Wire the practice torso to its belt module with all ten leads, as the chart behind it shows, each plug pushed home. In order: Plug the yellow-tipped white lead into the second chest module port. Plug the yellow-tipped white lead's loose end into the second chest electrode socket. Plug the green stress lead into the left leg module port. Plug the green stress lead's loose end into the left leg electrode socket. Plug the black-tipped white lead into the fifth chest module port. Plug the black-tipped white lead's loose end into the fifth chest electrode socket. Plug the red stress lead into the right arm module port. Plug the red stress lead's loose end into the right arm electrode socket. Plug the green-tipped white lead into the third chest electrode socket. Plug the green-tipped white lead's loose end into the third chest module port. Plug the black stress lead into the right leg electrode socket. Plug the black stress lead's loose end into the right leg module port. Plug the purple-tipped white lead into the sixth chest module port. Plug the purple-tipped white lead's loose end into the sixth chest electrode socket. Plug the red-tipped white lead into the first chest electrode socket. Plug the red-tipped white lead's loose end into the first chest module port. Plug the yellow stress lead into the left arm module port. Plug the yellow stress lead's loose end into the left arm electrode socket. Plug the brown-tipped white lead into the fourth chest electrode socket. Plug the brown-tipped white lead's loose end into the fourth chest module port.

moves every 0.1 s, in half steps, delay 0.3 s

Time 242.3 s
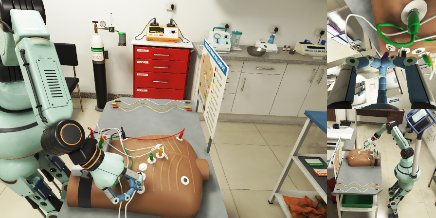C530 R486624353566575506552449568000t500491632i507502630m495506634e407519401

R504502502
R501502502
R499504503
hold
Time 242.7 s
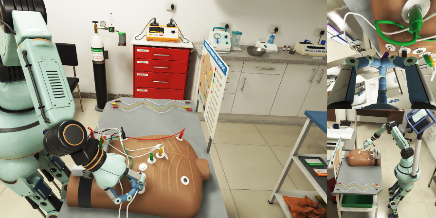C530 R487625353566575506552448568000t500491632i507502630m495506634e408519401

R498506504t500507496i494498496m510490491
R499506506t500508495i493498495m511490489
R499506506i492497494m512489488
hold
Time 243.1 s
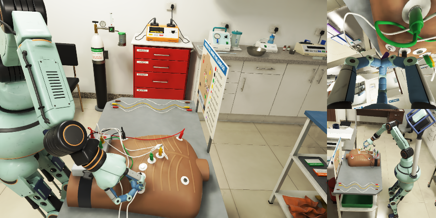C530 R487625353566575506552449569000t500491632i507502630m495506634e408520401

hold
hold
R501500502
R499496498
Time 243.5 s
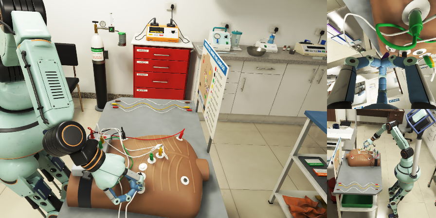C530 R487625353566575506552448568000t500491632i507502630m495506634e407519401

R497492492
R498490489t500506496i495499497m509491492
R500494493
R501498497
hold
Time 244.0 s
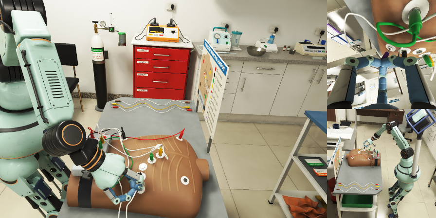C530 R486624353566575506552448568000t500491632i507502630m495506634e407519401

hold
hold
R498500501
R498502504
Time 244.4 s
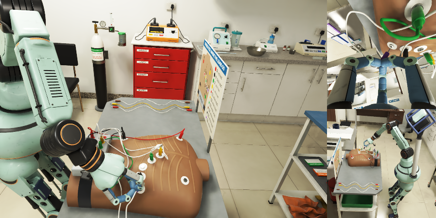C530 R486624352566575507551448569000t500491632i507502631m495506634e407519400

R496502505497502499500
R496502505
R500502504498500501500
R504502502498500501500
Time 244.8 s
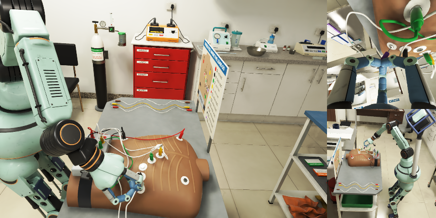C530 R486624352566575506552449568000t500491633i507502631m495506634e407519401

R506504501
R506504501
R507502500
R507502500
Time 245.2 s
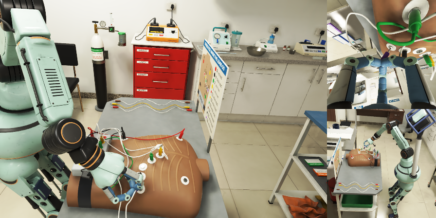C530 R486624353566575504552450569000t500491633i507502631m495506634e407518401

R506502501
R504502500
R503502501
R501502502
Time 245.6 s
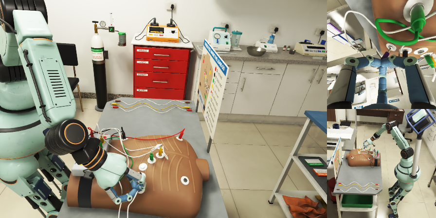C530 R488625353566575504552450569000t500491633i507502631m495506634e408519401

R499502503
R496502505
R495502503
R495504503
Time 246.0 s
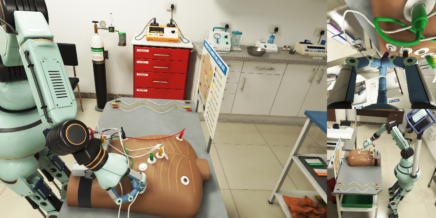C530 R488625353566575504552450569000t500491633i507502631m496506634e408520401

R496504505
Rt500507496i494498496m510490491
Rt500508495i493498495m511490489
Rt500509494i492497494m512489488
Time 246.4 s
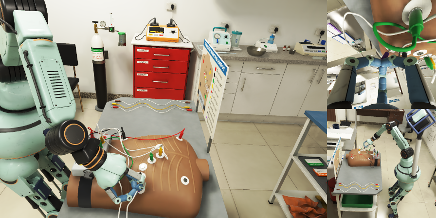C530 R487626354566575504552450569000t500491633i507502631m495506635e408519402

hold
R501504502
R501506506
R503508508
R503510508
